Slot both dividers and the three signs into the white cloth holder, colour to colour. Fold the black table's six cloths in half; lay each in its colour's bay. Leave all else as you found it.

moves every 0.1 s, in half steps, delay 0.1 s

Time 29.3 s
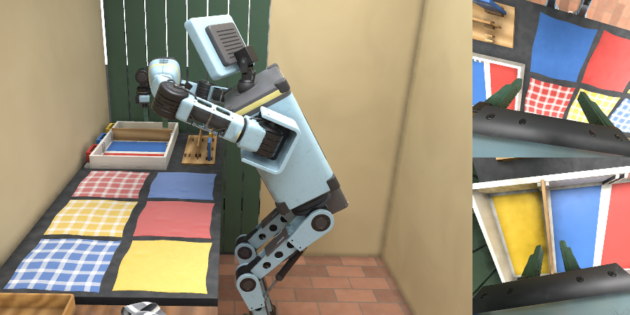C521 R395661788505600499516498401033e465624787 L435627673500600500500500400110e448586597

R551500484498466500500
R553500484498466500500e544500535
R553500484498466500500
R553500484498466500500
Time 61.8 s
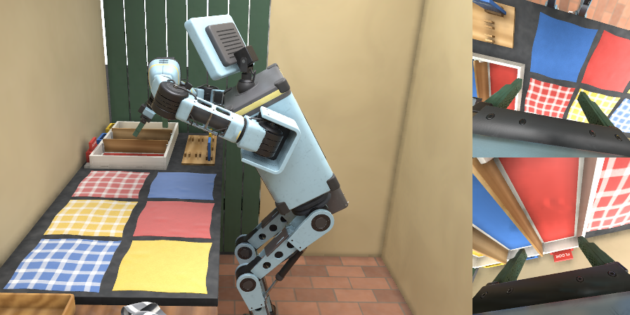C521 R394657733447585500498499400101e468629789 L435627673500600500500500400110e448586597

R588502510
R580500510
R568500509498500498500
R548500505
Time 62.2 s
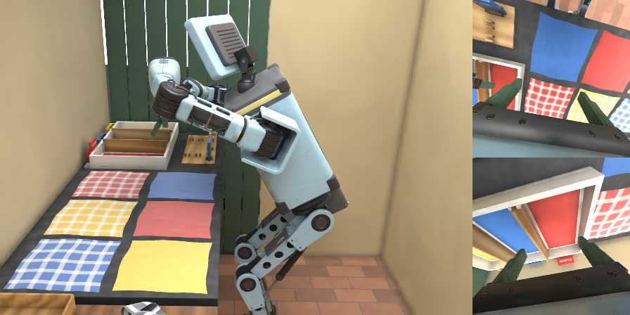C521 R412657735447585501498499400101e479628797 L435627673500600500500500400110e448586597

R530502502e521490516
R516502501
hold
hold
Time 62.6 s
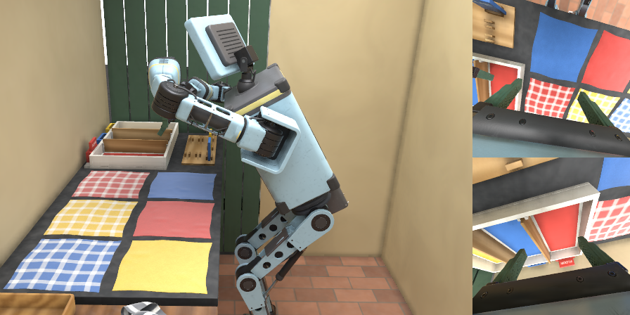C521 R418657736447585500497498400101e483626800 L435627673500600500500500400110e448586597

hold
B497500500
B487500500
B473500500
B459500500
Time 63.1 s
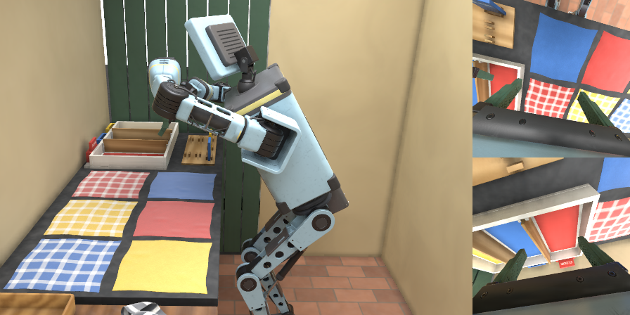C521 R419657736448585500498498400101e485626800 L436628673500600500500500400110e450586597

B449499499
B442499499
B440499499
B441500500
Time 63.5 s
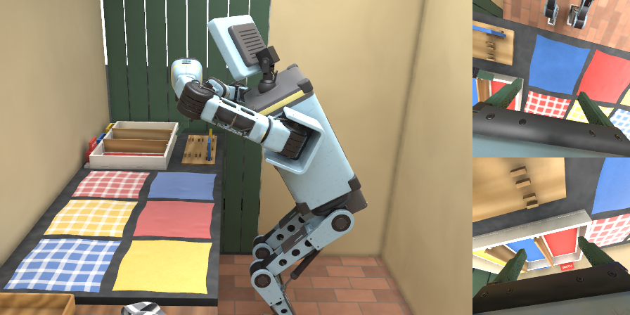C521 R441657736448585500497498400101e507626801 L458627673500600500500500400110e471586598

B446500500
B453500500
B464500500
B477500500
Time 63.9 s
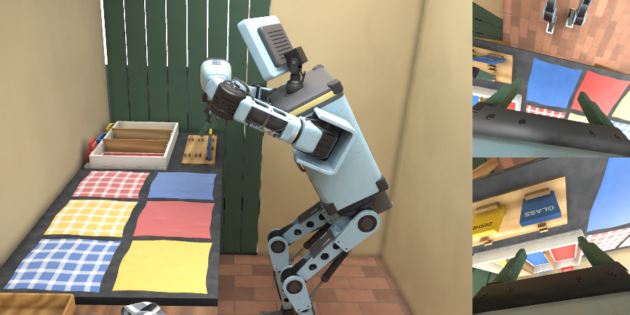C521 R466656736447585500497498400101e531626801 L483627673499600500500500400110e495586598

hold
hold
hold
hold
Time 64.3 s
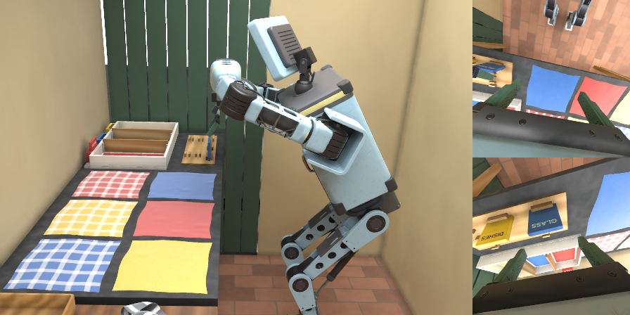C521 R471657737447585500497498400101e537626801 L489627673499600500500500400110e501586598

hold
hold
hold
hold
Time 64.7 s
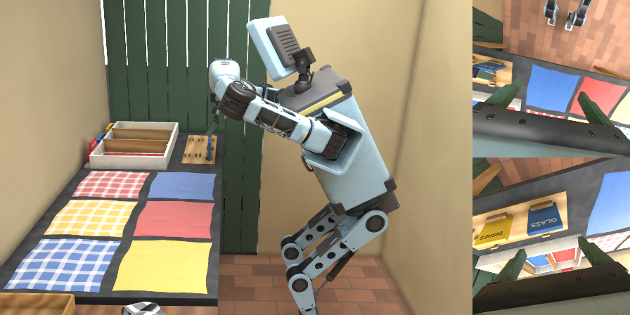C521 R471657737447585500497498400101e537626801 L488627673500600500500500400110e501586598

R500504502
R502510502
R502520504
R500524506502500500500
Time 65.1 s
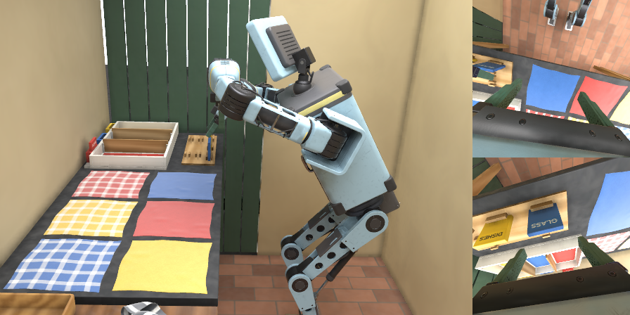C521 R471658737447585500497498400101e537627801 L488627673500600500500500400110e501586598

R500526506
R502526504
R502526504500498502500
R500528502
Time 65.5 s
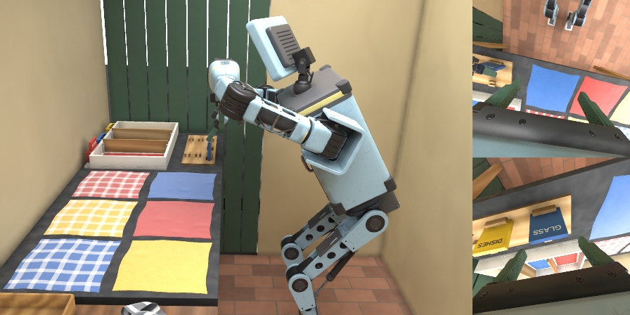C521 R471663738447585501497500400101e539629802 L488627673500600500500500400110e501586598

R500528502500500500500
R500526500
R500524500
R500520500
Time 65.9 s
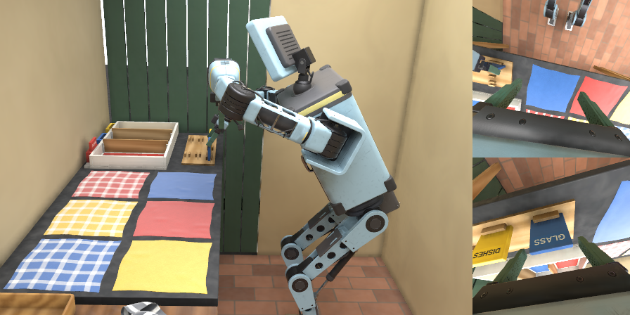C521 R471669738447585501498500400101e540631802 L488627673500600500500500400110e501586598

R500514500
R500510500
hold
hold
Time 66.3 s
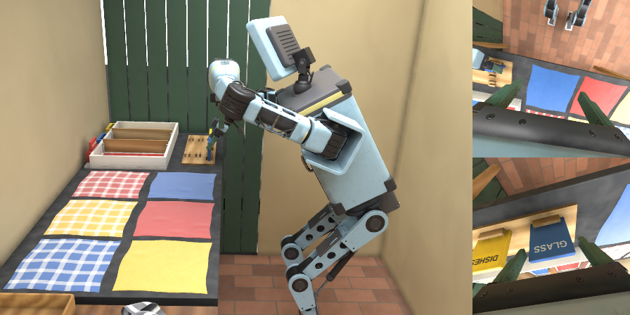C521 R471673739447585501498500400101e541632802 L488627673500600500500500400110e501586598

hold
R500500498500500500460
R500500498500500500460
R500500500500500500460
R500500500500500500460
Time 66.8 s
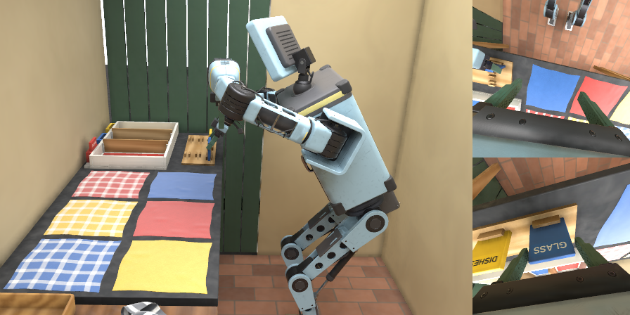C521 R471673738447585501498500400083e540632802 L488627673500600500500500400110e501586598

R500500500500500500490
R500500500500500500490
R500500500500500500490
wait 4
R500492500
R500482500
R500468502
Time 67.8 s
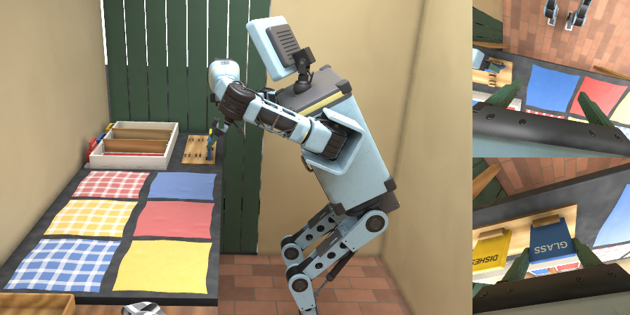C521 R471672738447585501498500400079e540632802 L488627673500600500500500400110e501586598

R500458502
R500454502
R498454500
R496454502e490478497
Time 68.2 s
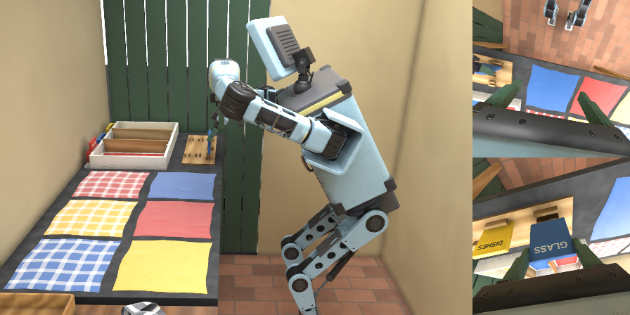C521 R471663739447585501498500400079e540629802 L488627673500600500500500400110e501586598

R492456503
R481458511502500500500
R465462518
R444478526
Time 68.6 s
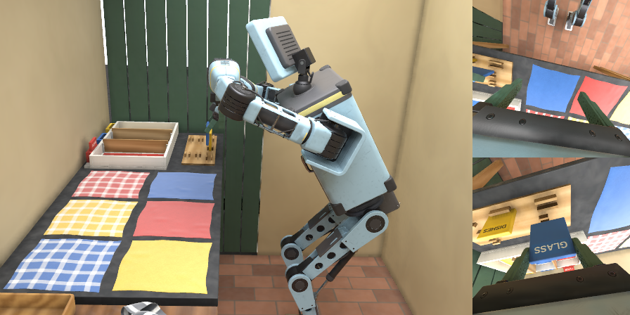C521 R468653740447585501498500400079e538625802 L488627673500600500500500400110e501586598

R430494533
R421504539
R421506539
R421508539
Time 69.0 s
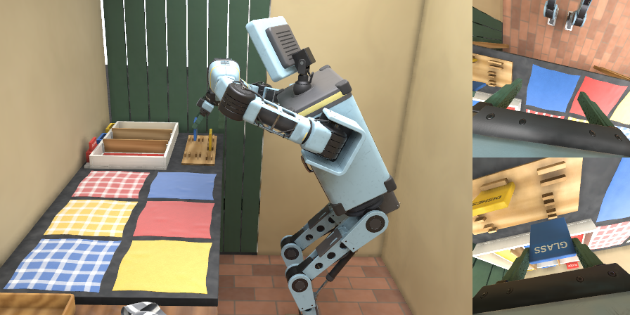C521 R453652748448585501498500400079e534626800 L488627673500600500500500400110e501586598

R421508539e477500484
R419508538e471496480
R419508538
R421508539
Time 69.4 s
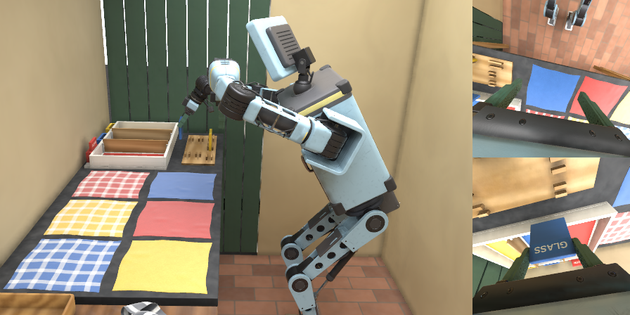C521 R436654756448585500498499400079e528626796 L488627673500600500500500400110e501586598

R421506539
R419506538
R421506539502502502500
R427504535
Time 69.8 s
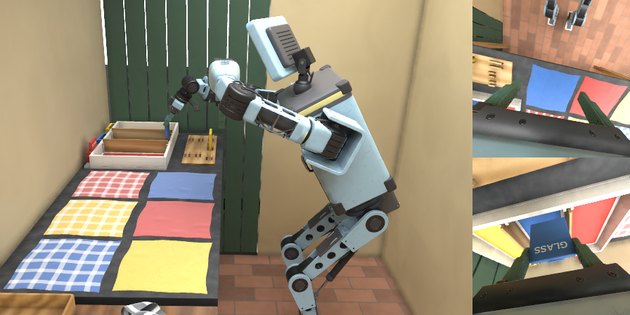C521 R419656765448585500498499400079e519627788 L488627673500600500500500400110e501586598

R438502532
R454502523
R471500514
R485498507
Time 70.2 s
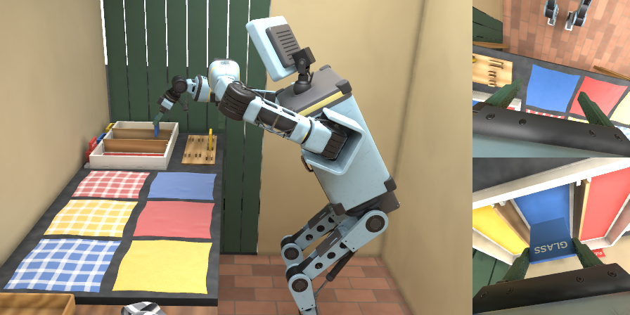C521 R407658771447585501498499400079e511625779 L488627673500600500500500400110e501586598

hold
hold
hold
B501500500
B507500500
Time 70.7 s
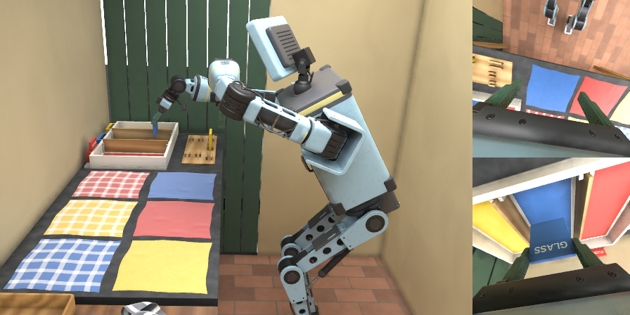C521 R406658772447585501497499400079e510625777 L488627673500600500500500400110e501586598

B519500500
B532500500
B544501500
B553501500
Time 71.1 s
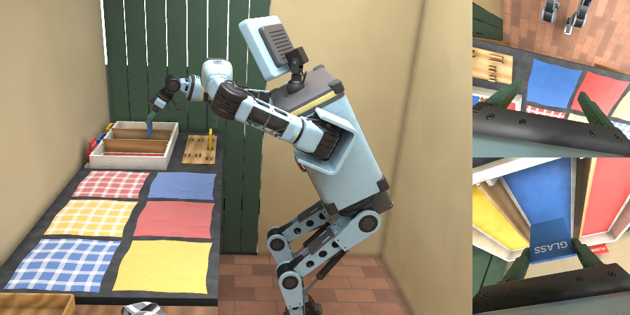C521 R397657772447585501497499400079e503625778 L479627673499600500500500400110e493586598

B559501500
R498502500 B562501500
B562501499
B558501499
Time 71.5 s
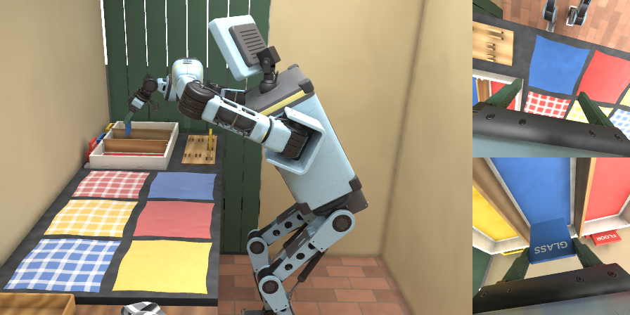C521 R370658771447585501497499400079e477625777 L452627673500600500500500400110e468586597

B552500500
B543500500
B531500500
R504496500 B518501500
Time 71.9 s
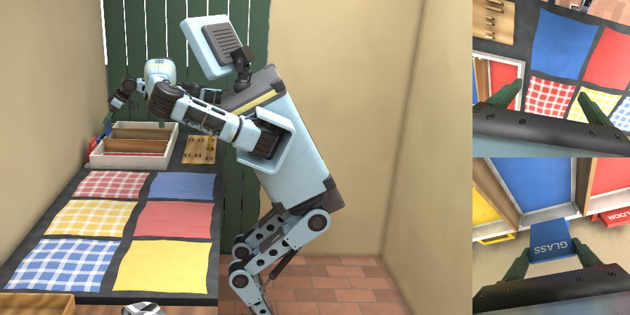C521 R348658771447585501497499400079e454625777 L430628673500600500500500400110e445586597

hold
hold
hold
hold
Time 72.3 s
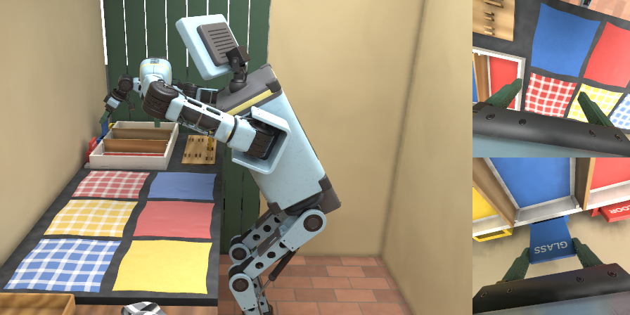C521 R346658771447585501497500400079e450625776 L428627672500600500500500400110e440586597

hold
hold
hold
hold
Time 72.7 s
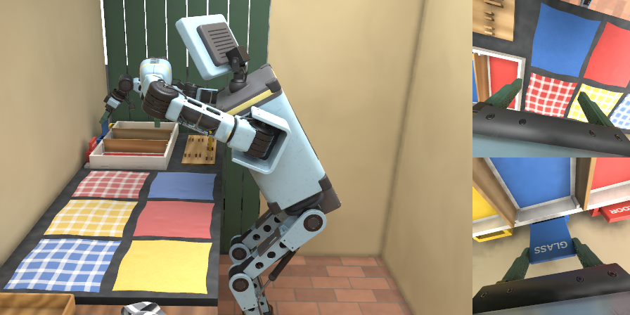C521 R346658771447585501497499400079e450625776 L428627672500600500500500400110e441586597

hold
R498502500
R494506500
R492508499
R490510499498500500500
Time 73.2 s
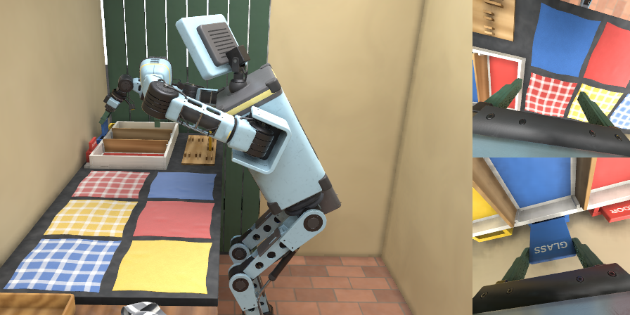C521 R345658771447585501497499400079e449625776 L428627672500600500500500400110e440586597

R488512499
R490510499500498500500
R492506501
hold
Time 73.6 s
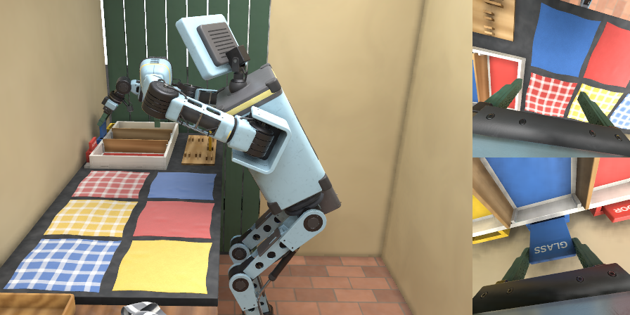C521 R343661771447585500498499400079e448626773 L428627672500600500500500400110e440586597

R498500498
hold
R500502500
hold
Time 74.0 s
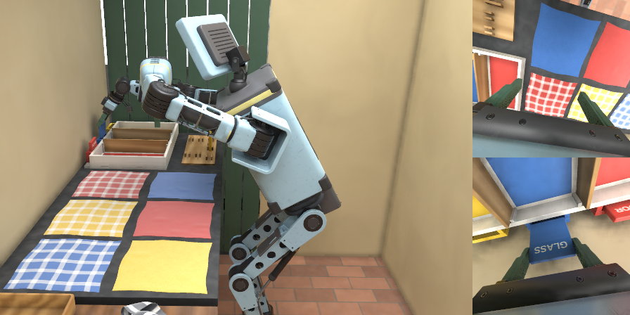C521 R343661771447585500498499400079e447626773 L428627672500600500500500400110e440586597

hold
hold
R500500500498500500500
R502500500
R502502500
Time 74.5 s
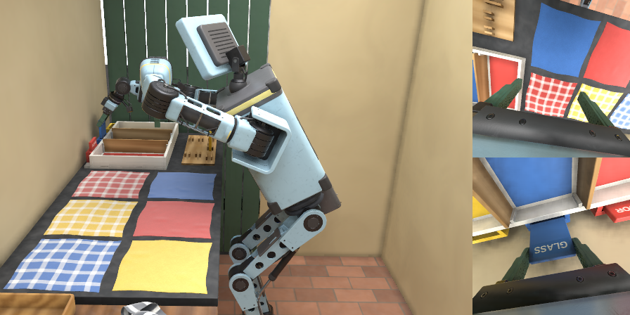C521 R343662771447585500498498400079e447626773 L428627672500600500500500400110e440586597

R500504502
R500506500
R500506498
R500506500
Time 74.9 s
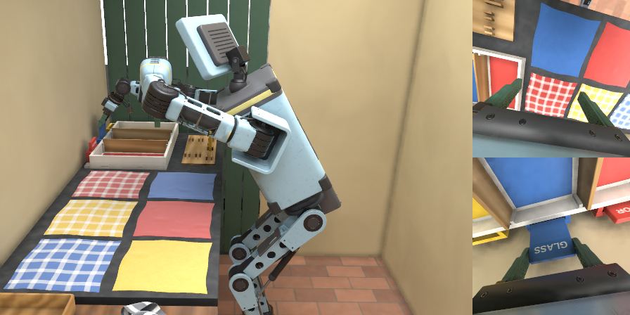C521 R343663771447585499498498400079e447626773 L428627672500600500500500400110e440586597

R500506500
R500508500
R500510500
R500512500
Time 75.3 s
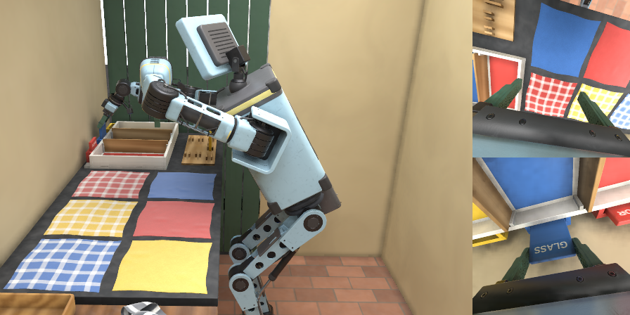C521 R343664771447585499498498400079e447627773 L428627672500600500500500400110e440586597

R500512500
R500512498
R500510498
R500510500
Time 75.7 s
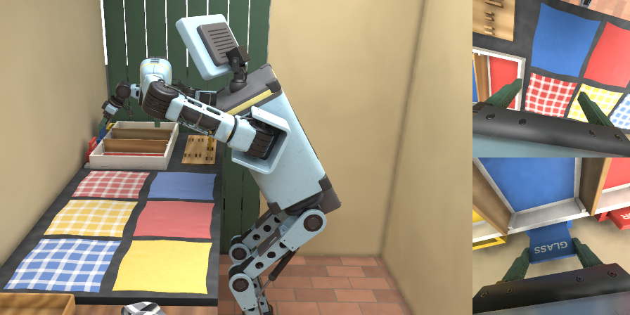C521 R343667771447585499498498400079e448628773 L428627672500600500500500400110e440586597

R500510500
R502510500
R502510500
R500512500
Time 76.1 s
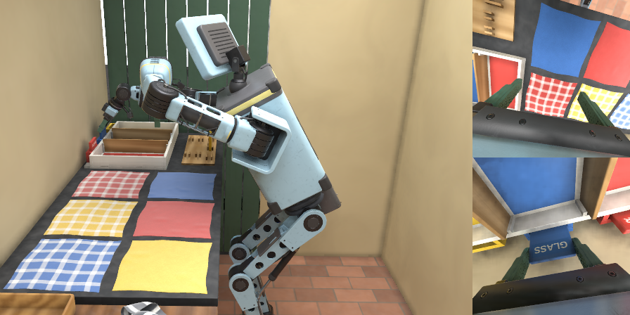C521 R343669771447585499498498400079e448629773 L428627672500600500500500400110e440586597

R500512498
R500510498
R500510500
R500510500
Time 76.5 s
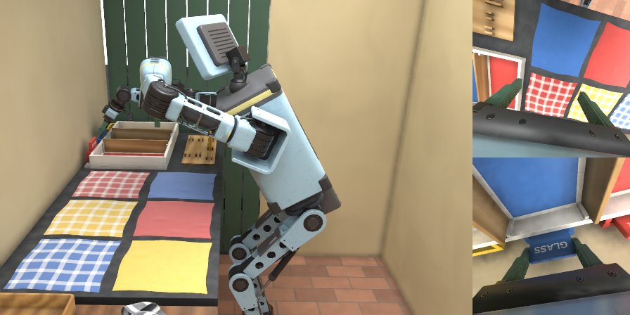C521 R343671771447585500498498400079e448631773 L428627672500600500500500400110e440586597

R500510500
R500510500
R500512500
R500510500
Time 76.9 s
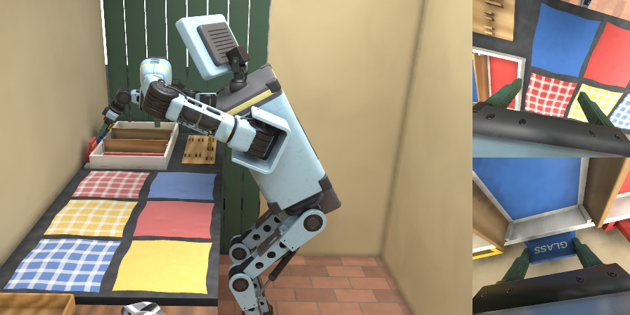C521 R343674771447585500498498400079e448632773 L428627672500600500500500400110e440586597

hold
R500506500498498498500
R500500500500500498500
hold
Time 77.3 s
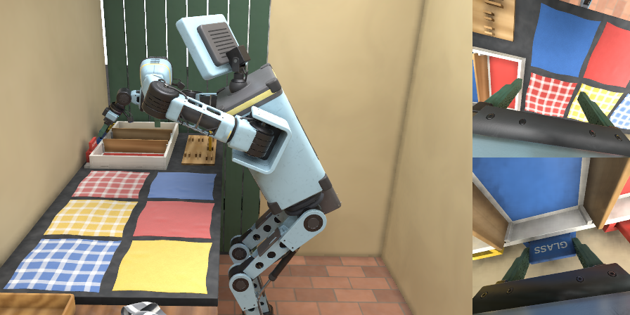C521 R343674771447585499498498400079e448632772 L428627672500600500500500400110e440586597

hold
hold
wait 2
R500502500498500500522
hold
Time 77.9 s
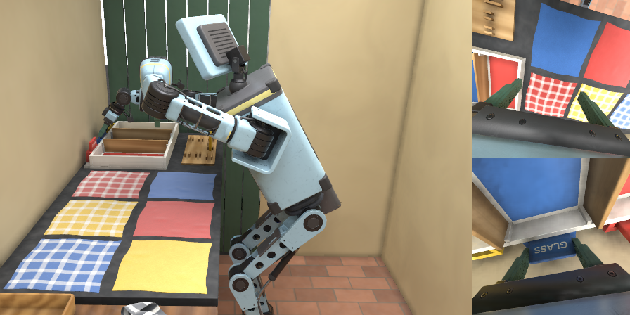C521 R343674771448585500498498400079e448632772 L428627672500600500500500400110e440586597

hold
hold
hold
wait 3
R504492500
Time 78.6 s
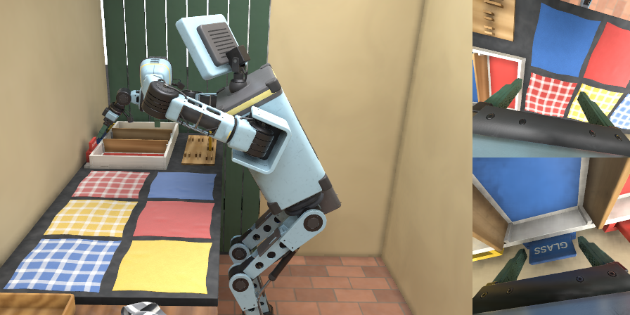C521 R343674771448585499498498400101e448632772 L428627672500600500500500400110e440586597

R508482501
R514470501
R518462499
R520458501
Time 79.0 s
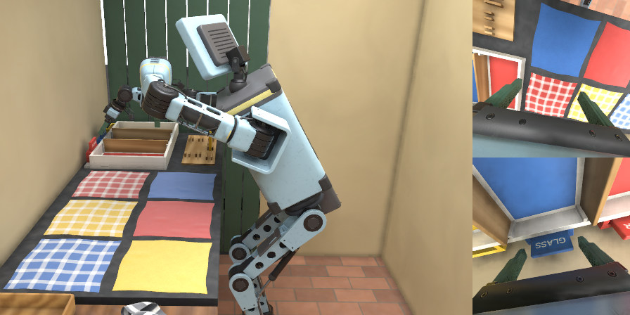C521 R345670771448585499498498400101e449631775 L428627672500600500500500400110e440586597

R520460499
R526464500
R536470499
R558478500
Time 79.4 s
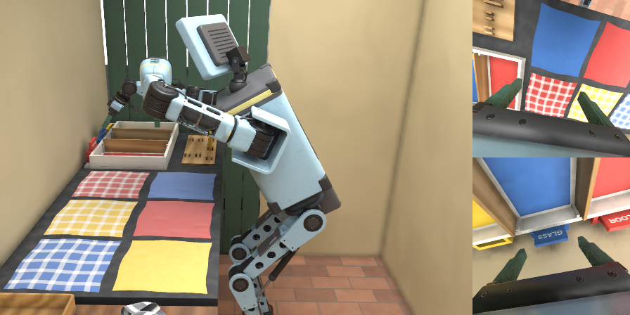C521 R350661770447585499498498400101e453629780 L428627672500600500500500400110e440586597

R576486501
R586494502e566498561
R588502498
R590506498
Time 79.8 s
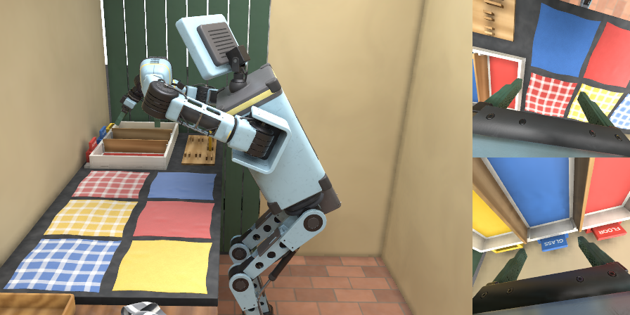C521 R367657771447585500498498400101e464629791 L428627673500600500500500400110e440586597

R590504500500498498500
R590504500
R588504500
R588504500
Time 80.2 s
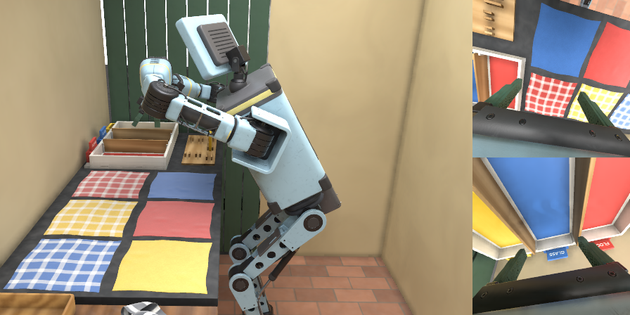C521 R386657770447585500498499400101e480628802 L428627672500600500500500400110e440586597

R588504500
R588502500
R586502500
R580502500
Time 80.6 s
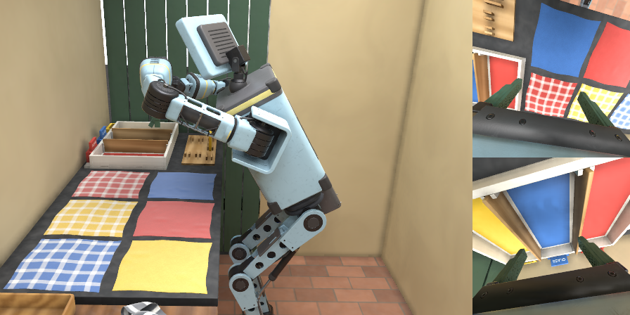C521 R405657770447585501499500400101e497623808 L428627672500600500500500400110e440586597

R568502499
R548502499
R532502500
hold
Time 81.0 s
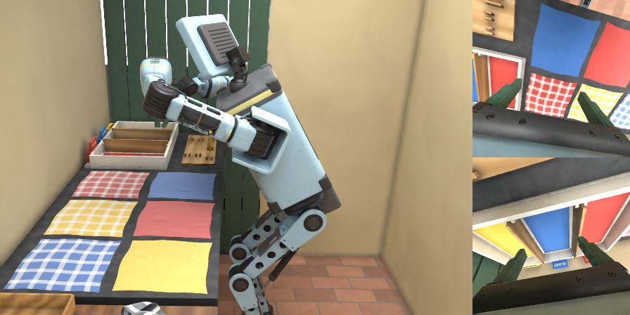C521 R418657770447585501499500400101e511617811 L428627672500600500500500400110e440586597

R504500500
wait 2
B499500500
B492500500
B480500500
